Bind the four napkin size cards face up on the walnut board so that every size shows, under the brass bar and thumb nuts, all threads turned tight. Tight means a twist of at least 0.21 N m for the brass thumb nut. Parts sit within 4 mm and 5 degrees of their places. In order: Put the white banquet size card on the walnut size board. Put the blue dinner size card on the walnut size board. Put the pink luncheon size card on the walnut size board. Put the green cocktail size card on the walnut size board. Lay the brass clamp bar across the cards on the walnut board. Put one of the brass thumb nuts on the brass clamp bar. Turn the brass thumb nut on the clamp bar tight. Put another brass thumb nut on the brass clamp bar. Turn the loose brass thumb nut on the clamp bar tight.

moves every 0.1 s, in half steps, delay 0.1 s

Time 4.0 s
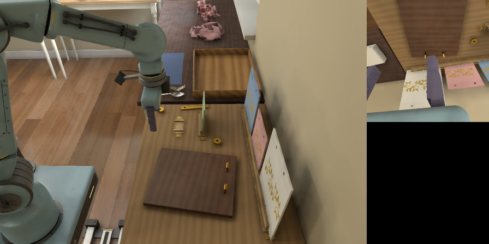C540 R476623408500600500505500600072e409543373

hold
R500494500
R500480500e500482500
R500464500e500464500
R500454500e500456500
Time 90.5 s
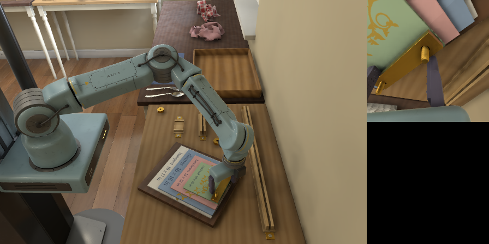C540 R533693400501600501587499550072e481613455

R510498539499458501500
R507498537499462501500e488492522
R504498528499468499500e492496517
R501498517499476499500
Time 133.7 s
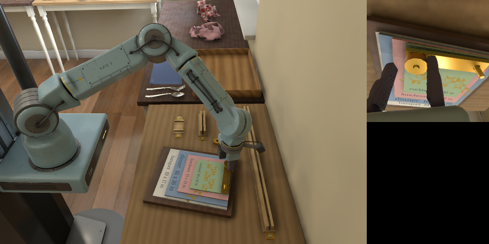C540 R532689410500600500518500402045e477593450

R500482500
R500466503500490500500
R500456508500472500500
R499458518500452500500
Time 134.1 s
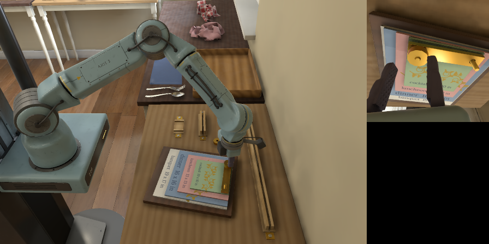C540 R532682412500600501528501404045e475588450

R498468528500434500500
R498482537499426501500
R498496542499426501500
R499508548501424501500
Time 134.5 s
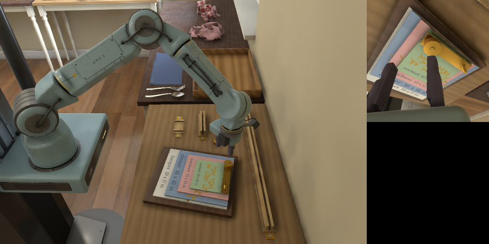C540 R532678418500600500567500426045e472582449

R496516551501424501500
R496520551499426501500
R495520553499424501500
R496518551501424501500
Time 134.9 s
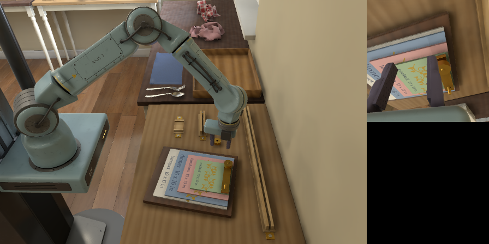C540 R531681429499600500597501475045e471580449

R497516550501424501500
R496516551500424500500
R496516551500426500500
R494518550500426500500
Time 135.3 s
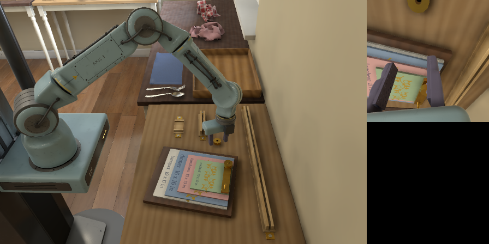C540 R530685442499600500592500540045e470579449

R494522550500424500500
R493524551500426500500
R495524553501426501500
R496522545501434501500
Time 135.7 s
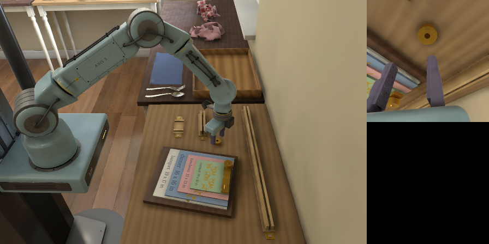C540 R528690452500600500561500579045e471580449

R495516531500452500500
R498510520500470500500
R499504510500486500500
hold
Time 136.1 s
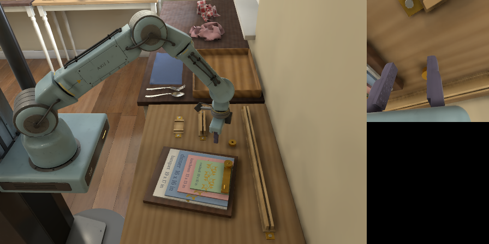C540 R528693458499600500532500595045e472583450

hold
hold
R508500497500498500500
R518498495500492500500
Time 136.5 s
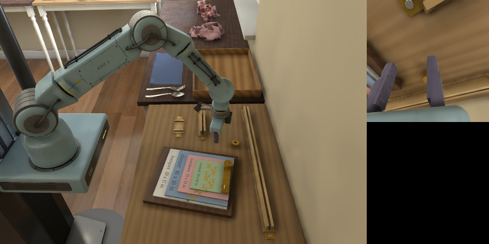C540 R528693458499600500531500595045e472583450

R532498492500484500500
R544496492500478500500
R551498490500476500500
R549502491500476500500
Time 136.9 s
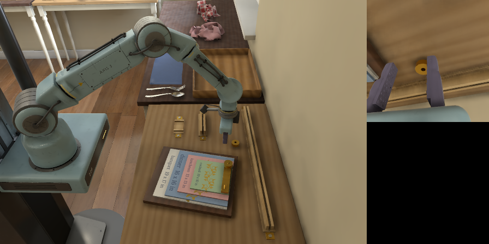C540 R537692456499600500516500599045e476588446

R537504496501482499500
R521504498501490499500
R510502498500494500500
hold
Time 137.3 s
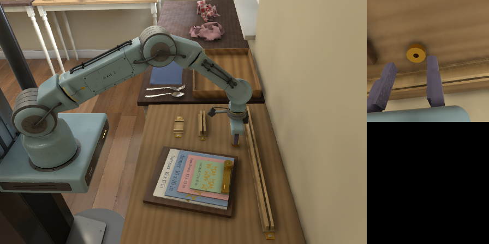C540 R543693455500600501506499600045e479593444

R501500501
hold
hold
hold
R500508500
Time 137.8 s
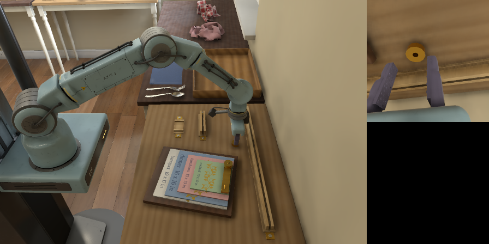C540 R543693455500600501506499600045e479593444

R501518499
R503530500
R501536499500500500460
R500528494500500500460
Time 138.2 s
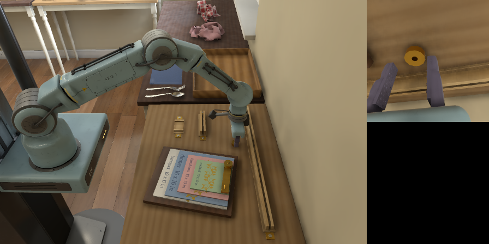C540 R543696455500600501506499600045e480596444

R503514491500500500460
R501506493500500500467
hold
hold
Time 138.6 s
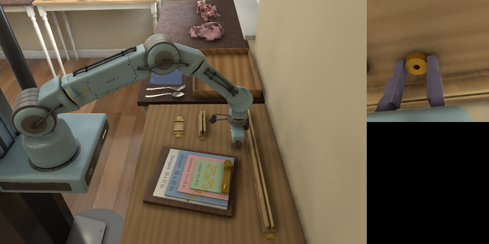C540 R543700454500600501506499600029e481598443

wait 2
R500502497
R498492496
R498478490500498500500
R490460466500486500500
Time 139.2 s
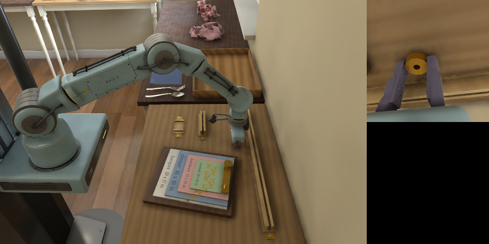C540 R543699454500600501506499600029e481598443

R481450438500474500500
R474442420500468500500
R471440415499466501500
R470444412499464501500
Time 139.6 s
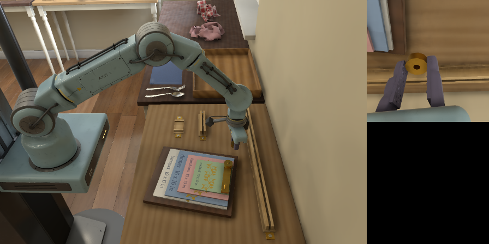C540 R539688440500600501486499599029e478586434

R469452408500462500500
R467466401500464500500
R467480398500464500500
R466498396501464501500
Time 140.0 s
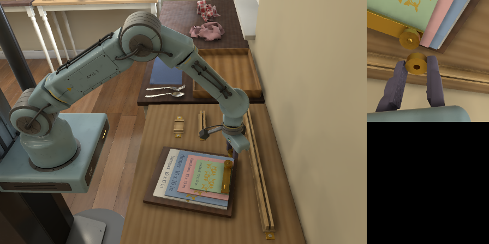C540 R532678419500600500459500591029e473573419

R466508399500466503500
R468512412500472500500
R474512431500478500500
R483514457500486500500
